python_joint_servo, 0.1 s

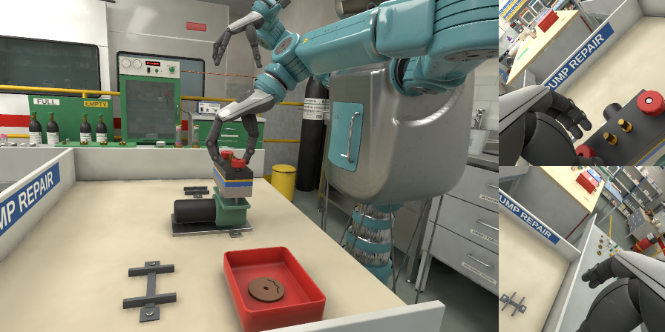R joints 128 21 -82 106 -96 97 -96, 465 -33 368, 0 0 -100, 100 0 0, 96, tips 15 -12 123, 21 106 124, 4 106 125. L joints 111 64 -106 128 54 -74 80, 489 264 158, 0 0 -100, -99 -16 0, 36, tips 15 -21 124, 24 -72 125, 6 -72 125. Torso joints 265. Base. Camera 535 834 284, -13 -96 -24, -99 12 6
right.servo_j([2.234, 0.361, -1.437, 1.846, -1.679, 1.687, -1.672])
right.gripper.move(0.096)
right.move_thumb(0.015, -0.012, 0.123)
right.move_index(0.021, 0.106, 0.124)
right.move_middle(0.004, 0.106, 0.125)
left.servo_j([1.940, 1.110, -1.845, 2.235, 0.946, -1.287, 1.404])
left.gripper.move(0.036)
left.move_thumb(0.015, -0.021, 0.124)
left.move_index(0.024, -0.072, 0.125)
left.move_middle(0.006, -0.072, 0.125)
torso.move(0.265)
base.move(0.000, 0.000, 0.000)

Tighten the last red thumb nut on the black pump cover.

left.servo_j([1.925, 1.050, -1.831, 2.141, 0.963, -1.267, 1.384])
